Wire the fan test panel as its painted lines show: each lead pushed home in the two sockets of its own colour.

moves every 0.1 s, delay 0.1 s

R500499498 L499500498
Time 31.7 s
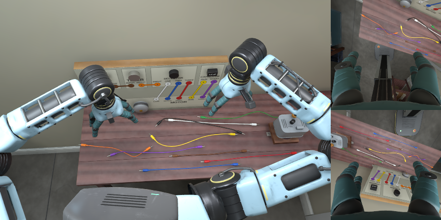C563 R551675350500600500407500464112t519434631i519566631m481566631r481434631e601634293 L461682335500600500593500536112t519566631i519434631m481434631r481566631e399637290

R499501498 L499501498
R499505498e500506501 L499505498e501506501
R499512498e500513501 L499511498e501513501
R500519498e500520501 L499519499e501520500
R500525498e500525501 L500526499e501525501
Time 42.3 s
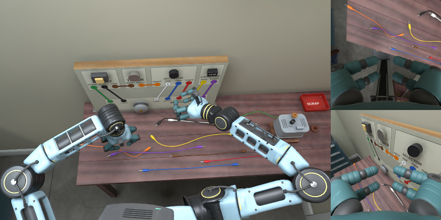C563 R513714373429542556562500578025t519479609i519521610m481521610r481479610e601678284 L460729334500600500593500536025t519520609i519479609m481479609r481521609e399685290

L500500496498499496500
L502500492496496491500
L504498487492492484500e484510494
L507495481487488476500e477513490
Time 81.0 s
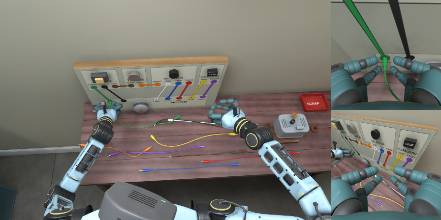C563 R550714366451542576584500554025t519479609i519521610m481517631r481483631e604678254 L435765396495547588600500506025t519520609i519479609m481483631r481517631e397762287

L521473469501507500500e492498495
L534475468501512500500
L548485475501516500500
L557496484501520500500
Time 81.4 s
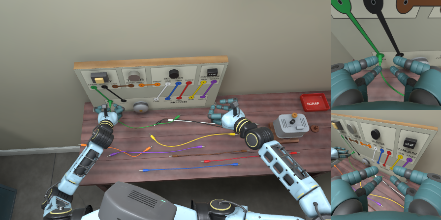C563 R550714366451542576584500554025t519479609i519521610m481517631r481483631e604678254 L441758389501546589600500499025t519520609i519479609m481483631r481517631e395762285

L561506493501522500500e511501509
L562513499501522500500e512500512
L562517502501522499500e513499515
L562520504501522499500e515498516
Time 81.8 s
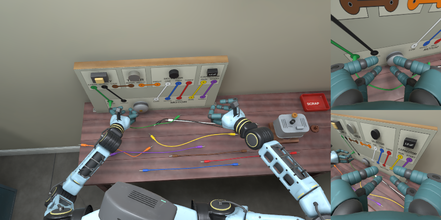C563 R550714366451542576584500554025t519479609i519521610m481517631r481483631e604677254 L460759385520546587597500478025t519520609i519479609m481483631r481517631e399762287

L561521506501522499500e517497518
L561522507501522499500e518495520
L560523508501522499500e520493522
L560523508501521499500e522490524
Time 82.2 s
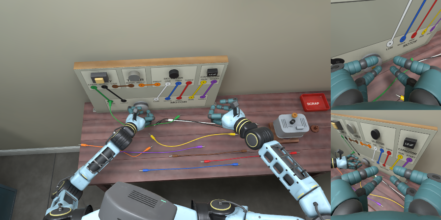C563 R550714366451542576584500554025t519479609i519521610m481517631r481483631e604677254 L480766387540545580590500456025t519520609i519479609m481483631r481517631e404762293

L559524509501521499500e524488527
L558525510501520499500e526484529
L557528511501520499500e529480531
L553530512501518499500e531476532
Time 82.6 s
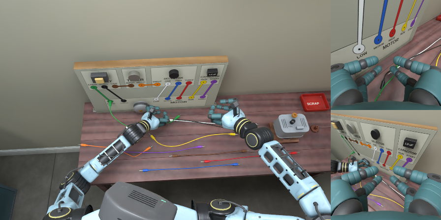C563 R550714366451542576584500554025t519479609i519521610m481517631r481483631e604677254 L500773390557544569577500436025t519520609i519479609m481483631r481517631e412759301

L540529512501514499500
L525525511
L511518507501504500500
L504511504
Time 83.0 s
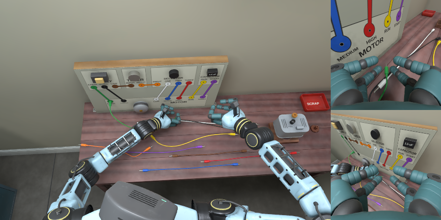C563 R550714367451542576584500554025t519479609i519521610m481517631r481483631e604677254 L516783393568542559565500424025t519520609i519479609m481483631r481517631e421752309

L501505501500501500500
hold
hold
hold
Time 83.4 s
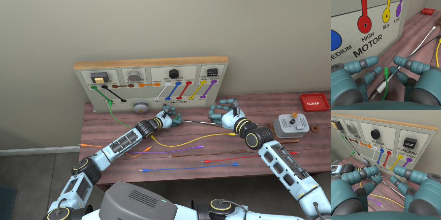C563 R550714366451542576584500554025t519479609i519521610m481517631r481483631e604677254 L517786394569542558564500423025t519520609i519479609m481483631r481517631e423751311

hold
hold
hold
L498498499
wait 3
L504503501496498505500
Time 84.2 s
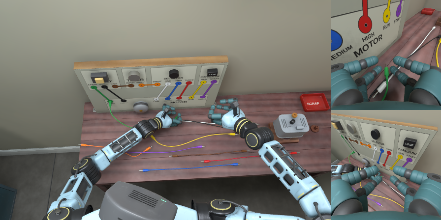C563 R550714366451542576584500554025t519479609i519521610m481517631r481483631e604677254 L517786395569542558564500423025t519520609i519479609m481483631r481517631e423751311

L507508503492495509500
L507512503492495509500
L503515500
L499514499
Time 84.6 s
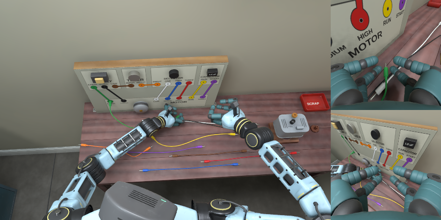C563 R550714366451542576584500554025t519479609i519521610m481517631r481483631e604677254 L519789396564551558567500426025t519520609i519479609m481483631r481517631e428750311

L498510498
L498506498
hold
hold
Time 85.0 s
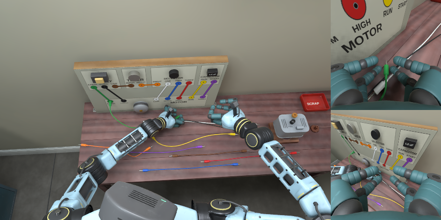C563 R550714366451542576584500554025t519479609i519521610m481517631r481483631e604677254 L518792395562553558568500426025t519520609i519479609m481483631r481517631e429750311

hold
Lr500500501
hold
hold
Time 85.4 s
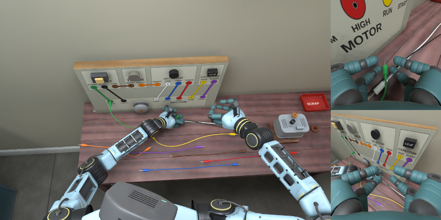C563 R550714366451542576584500554025t519479609i519521610m481517631r481483631e604677254 L519792395563553558568500426025t519520609i519479609m481483631r481516631e430750311

hold
L499503500
hold
hold
hold
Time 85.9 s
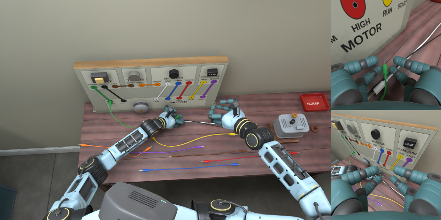C563 R550714366451542576584500554025t519479609i519521610m481517631r481483631e604677254 L519792395563553557568500426025t519520609i519479609m481483631r481516631e430750311

hold
Lm500507500r500493500
hold
hold
hold
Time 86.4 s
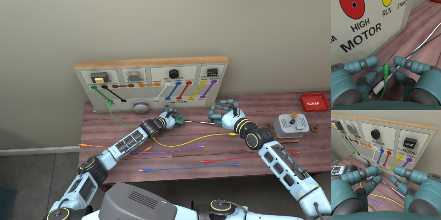C563 R550714366451542576584500554025t519479609i519521610m481517631r481483631e604677254 L519792395563553557568500426025t519520609i519479609m481488631r481515632e430750311

L498503501m500504499r500493499
Lm500506499r500489498
Lm500507498
Lm500508498
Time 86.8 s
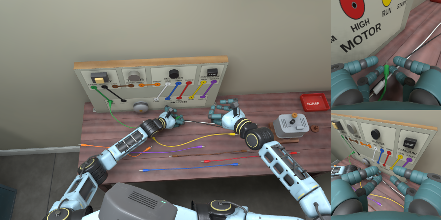C563 R550714366451542576584500554025t519479609i519521610m481517631r481483631e604677254 L519792395563553557568500426025t519520609i519479609m481489632r481514632e430750311

Lm500509497
Lm500509496
hold
hold
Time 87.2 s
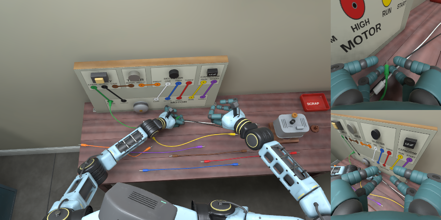C563 R550714366451542576584500554025t519479609i519521610m481517631r481483631e604677254 L519792395563553557568500426025t519520609i519479609m481491632r481514633e430750311

Lm500502499r500490497
Lm500503499
Lm500505499
Lm500507498
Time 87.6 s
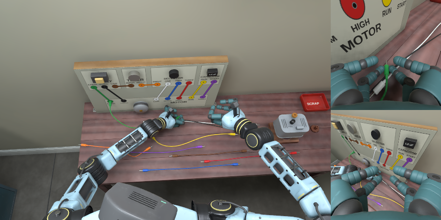C563 R550714366451542576584500554025t519479609i519521610m481517631r481483631e604677254 L519792395563553557568500426025t519520609i519479609m481490632r481514633e430750311

Lm500509497
Lm500511496
hold
hold
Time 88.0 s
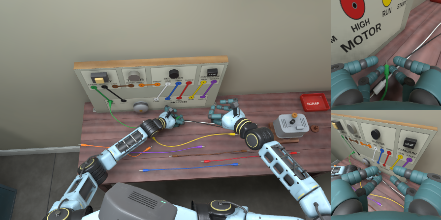C563 R550714366451542576584500554025t519479609i519521610m481517631r481483631e604677254 L519792395563553557568500426025t519520609i519479609m481491632r481514633e430750311

hold
L493490495500499500500
L485476490501497500500
L471463485501494500500e463512489
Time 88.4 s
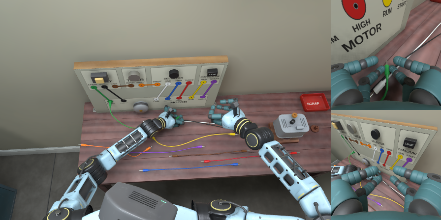C563 R550714366451542576584500554025t519479609i519521610m481517631r481483631e604677254 L518791394562553557568499427025t519520609i519479609m481491632r481514633e429750311

L461458483502492499500e459511487
L466467487502493499500
L479480492
hold
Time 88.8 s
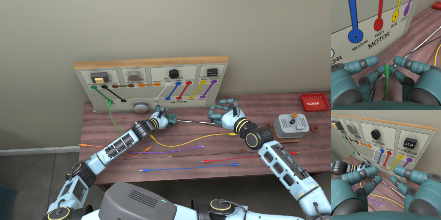C563 R549714366451542576584500554025t519479609i519521610m481517631r481483631e604677254 L508780390558552562573500432025t519520609i519479609m481491632r481514633e417754307

L497497499500499500500
hold
hold
L480488496500496500500
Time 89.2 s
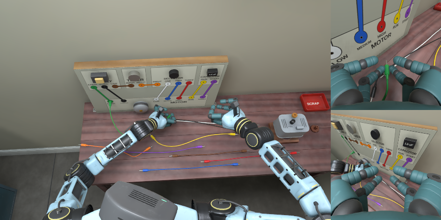C563 R550714367451542576584500554025t519479609i519521610m481517631r481483631e604677254 L507778390558552563574500433025t519520609i519479609m481491632r481514633e416754306

L462477493501492499500
L447469492501489499500
L441467492502487499500e461502484
L438466493502486499500e461498484
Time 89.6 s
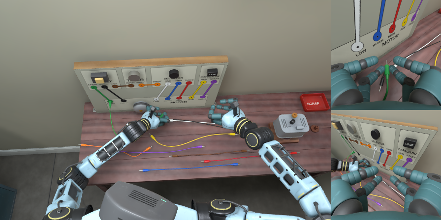C563 R550714366451542576584500554025t519479609i519521610m481517631r481483631e604677254 L493771388551551569580500440025t519520609i519479609m481491632r481514633e406756302

L437466494502486499500e463496484
L437466495501486499500e465494484
L437467496501486499500e466492485
L437467497502485499500e468490485
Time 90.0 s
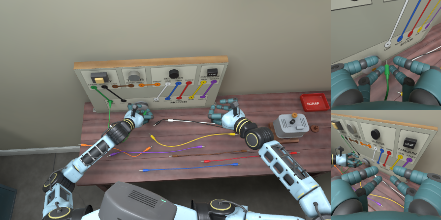C563 R550714366451542576584500554025t519479609i519521610m481517631r481483631e604678254 L475761387542550576587500451025t519520609i519479609m481491632r481514633e397755298

L437467497502485499500e469489486
L437466497502485500500e471487486
L438465498502485500500e472485487
L438464498502485500500e474484488
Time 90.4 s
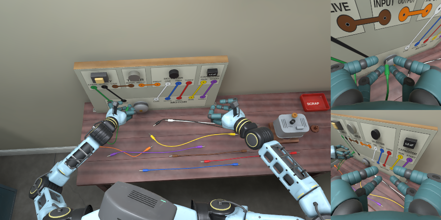C563 R550714366451542576584500554025t519479609i519521610m481517631r481483631e604678254 L455751387530548583594500466025t519520609i519479609m481491632r481514633e387751294

L438464499502485500500e475483489
L439463501502485500500e477482492
L441463504502486500500e481482494
L451468508502488499500e487485499
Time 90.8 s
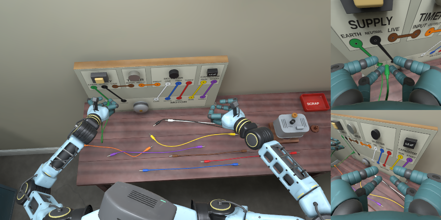C563 R550714366451542576584500554025t519479609i519521610m481517631r481483631e604678254 L433738388515546588599500483025t519520609i519479609m481491632r481514633e377744289

L462475511501490500500e493488503
L475484511
L485490509501496500500
L493495505
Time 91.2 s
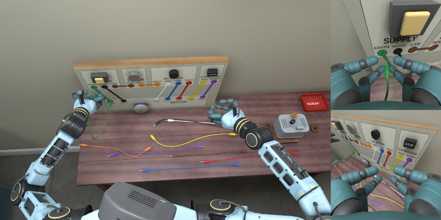C563 R550714366451542576584500554025t519479609i519521610m481517631r481483631e604677254 L424732391508545589600500491025t519520609i519479609m481491632r481514633e375742290

hold
hold
L499499500
hold
hold
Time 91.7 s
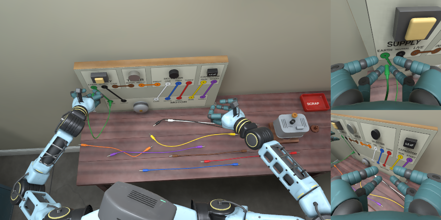C563 R550714366451542576584500554025t519479609i519521610m481517631r481483631e604677254 L422731392507545589600500492025t519520609i519479609m481491632r481514633e375741290

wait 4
L500500498
hold
hold
L500500499
hold
hold
L500499500500498500500
L500499502501494500500
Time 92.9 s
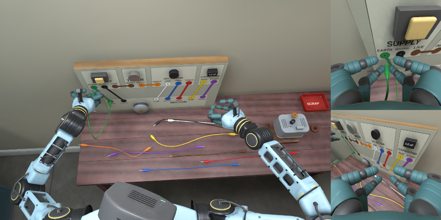C563 R550714366451542576584500554025t519479609i519521610m481517631r481483631e604677254 L422732392507544589600500492025t519520609i519479609m481491632r481514633e375741290

L500499505502490500500
L500499506502491500500
L500499506
L499499505
